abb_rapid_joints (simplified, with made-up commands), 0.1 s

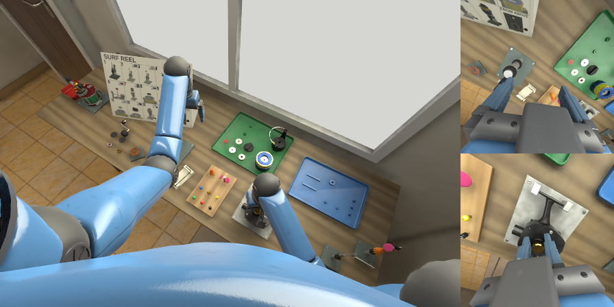R joints -31 -10 108 0 -99 18, 333 -65 75, 0 0 -100, 21 -98 0, 29. L joints 2 32 78 0 -110 -2, 616 236 217, 0 0 -100, 0 -100 0, 94. Torso joints 788. Base. Camera 96 9 896, 48 6 -87, 12 -99 0
T_ROB_R: MoveAbsJ [-30.5,-9.9,108.4,0.2,-98.6,18.3], v10, fine, tool0;
T_ROB_R: g_MoveTo 28.8;
T_ROB_L: MoveAbsJ [2.1,32.3,78.0,0.0,-110.4,-2.1], v10, fine, tool0;
T_ROB_L: g_MoveTo 94.0;
Set_torso [787.5];
Set_base [0.0,0.0,0.0];

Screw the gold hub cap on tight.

T_ROB_R: MoveAbsJ [-32.9,-10.1,108.8,-0.2,-98.7,20.6], v100, fine, tool0;
T_ROB_L: MoveAbsJ [2.2,32.2,78.4,0.0,-110.5,-2.2], v20, fine, tool0;
Set_base [0.2,-0.2,0.0];
